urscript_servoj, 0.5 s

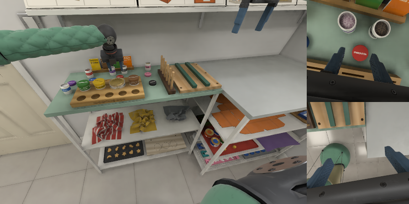R joints 16 119 5 115 125 -96 25, 505 -542 309, 0 0 -100, 0 -100 0, 110. L joints 102 24 -96 96 82 -79 65, 845 -43 71, 34 -5 -94, -14 -99 0, 54. Torso joints 481. Base. Camera 139 -32 398, 70 -25 -67, -34 -94 0
servoj([0.2785, 2.0718, 0.0865, 2.0126, 2.1732, -1.6826, 0.4279]) # right
rq_move(0) # right
servoj([1.7806, 0.4223, -1.6737, 1.6743, 1.4326, -1.3726, 1.1394]) # left
rq_move(130) # left
set_torso([0.481])
set_base([0.000, 0.000, 0.0000])

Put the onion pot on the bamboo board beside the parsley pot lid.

servoj([0.2800, 2.0717, 0.0860, 2.0120, 2.1734, -1.6839, 0.4272]) # right
servoj([1.7679, 0.4387, -1.6954, 1.5956, 1.2879, -1.2556, 1.0877]) # left
set_base([0.000, 0.000, 0.0001])
